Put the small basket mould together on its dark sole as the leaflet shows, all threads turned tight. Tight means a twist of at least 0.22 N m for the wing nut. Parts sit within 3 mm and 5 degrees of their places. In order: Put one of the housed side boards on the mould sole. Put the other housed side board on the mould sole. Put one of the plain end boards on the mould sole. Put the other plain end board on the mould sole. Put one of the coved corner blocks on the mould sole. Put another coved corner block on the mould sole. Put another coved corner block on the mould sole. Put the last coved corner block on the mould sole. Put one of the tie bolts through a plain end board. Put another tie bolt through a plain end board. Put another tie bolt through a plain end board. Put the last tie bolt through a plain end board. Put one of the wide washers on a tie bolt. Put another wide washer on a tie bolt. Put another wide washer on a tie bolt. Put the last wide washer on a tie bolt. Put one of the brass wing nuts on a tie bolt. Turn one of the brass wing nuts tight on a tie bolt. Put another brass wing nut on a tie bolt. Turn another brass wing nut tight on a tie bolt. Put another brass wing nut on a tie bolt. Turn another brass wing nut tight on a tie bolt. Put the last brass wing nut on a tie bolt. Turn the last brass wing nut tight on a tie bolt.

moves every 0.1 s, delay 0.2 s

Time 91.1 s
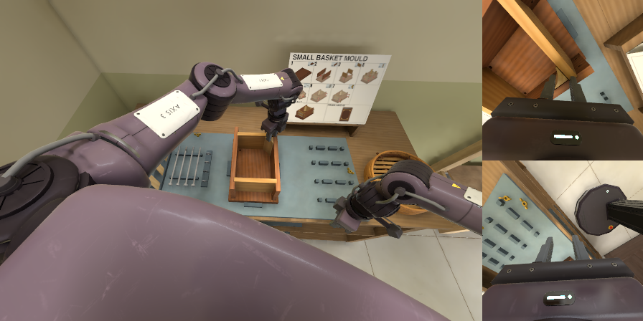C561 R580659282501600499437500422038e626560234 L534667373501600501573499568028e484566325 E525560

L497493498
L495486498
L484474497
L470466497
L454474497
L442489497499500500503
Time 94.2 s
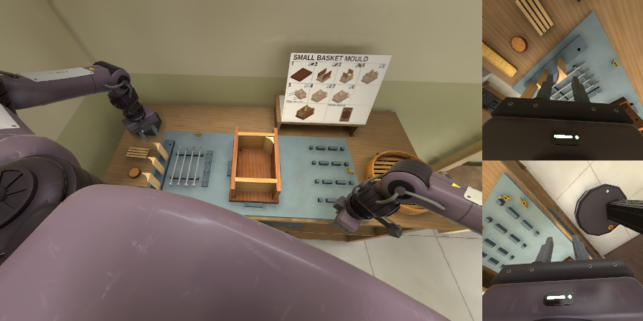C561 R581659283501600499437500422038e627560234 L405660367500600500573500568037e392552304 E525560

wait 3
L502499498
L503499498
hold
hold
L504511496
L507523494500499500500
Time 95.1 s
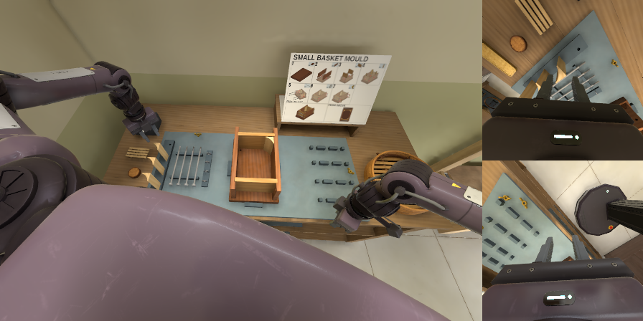C561 R581659283501600499437500422038e627560234 L406660366500600500573500568037e392552304 E525560

L506522495
L503516497
L501512497
L501509497
hold
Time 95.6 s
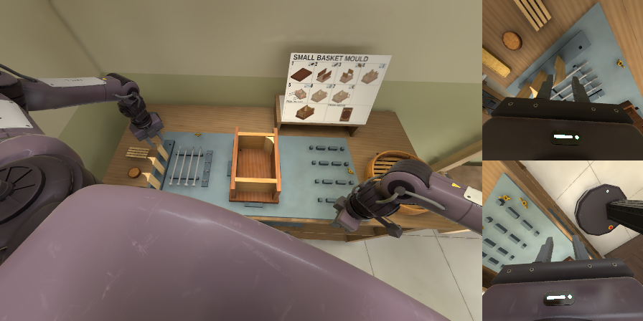C561 R581659283501600499437500422038e627560234 L408670365500600500573500569037e395555307 E525560

L501500499
hold
L500499499500500500463
hold
hold
hold
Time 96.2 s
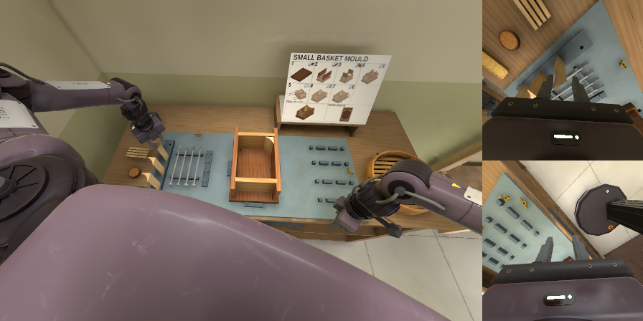C561 R581659283501600499437500422038e627560234 L408672365500600500573500569037e396555308 E525560

hold
hold
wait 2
L501494498
L501487498501499500500
L501471499501496500500
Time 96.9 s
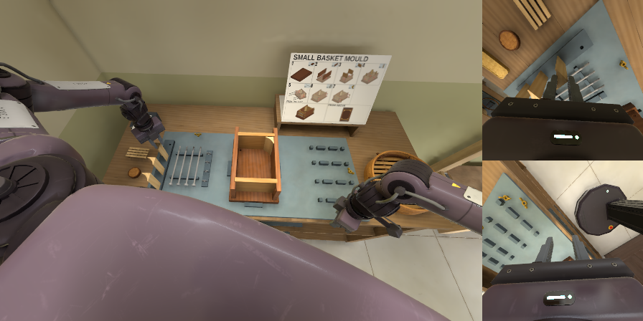C561 R581659283501600499437500422038e627560234 L408672365500600500573500569021e395555307 E525560

L503456498501491499500
L509448494507485492500
L515448491513481486500
L527456490514479483500
L540466491512479483500e486506459
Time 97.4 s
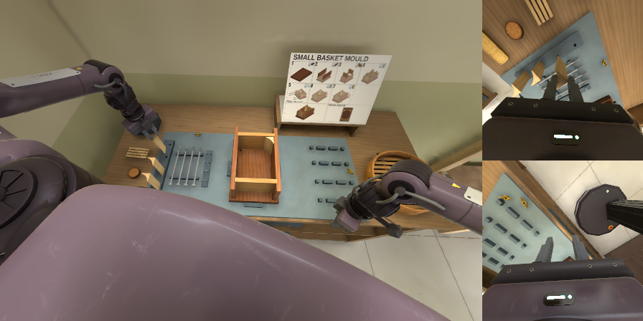C561 R581659282501600499437500422038e627560234 L411650363509599512556485581021e384552289 E525560

L550477494505479487500e496507486
L557485497499479491500
L559488499496479493500
L559489498496479494500
L558490496496479494500
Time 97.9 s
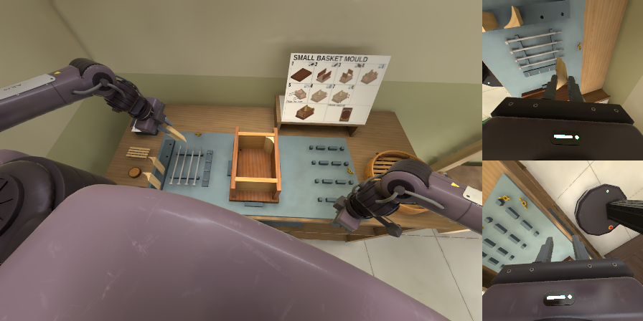C561 R581659283501600499437500422038e627560235 L438638362521594527515470594021e382553284 E525560

L557491494495480493500
L558493495495480493500
L558495496495479494500
L559497497495479494500e538490546
L559499498495479494500e541490542
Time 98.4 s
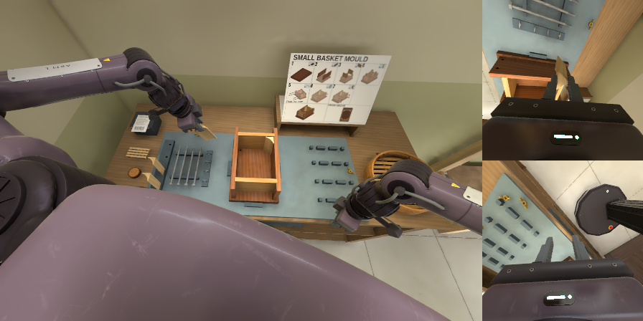C561 R581659283501600499437500422038e627560235 L470634361522594527474479594021e393549306 E525560

L558500497495479494500e546494540
L556502496495480494500e548498535
L549510501496480494500e547502529
L538520506495482496500e543508522
L516531515489490504500
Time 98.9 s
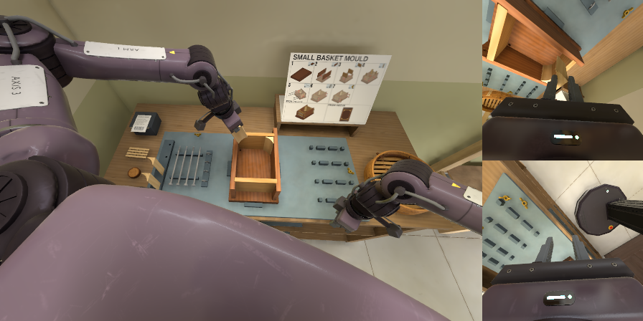C561 R581659283501600499437500422038e627560234 L500636361521594527438491578021e417546326 E525560

L497538523483497512500
L489539523483499514500
L490537518487499511500
L493530511493500507500
L494520505
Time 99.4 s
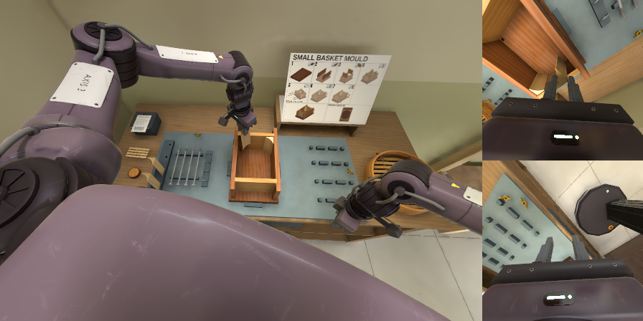C561 R581659282501600499437500422038e626560234 L502656371503600503432500573021e442554333 E525560

L496512502
L496507501
L498503500500500500500
L499501500
hold
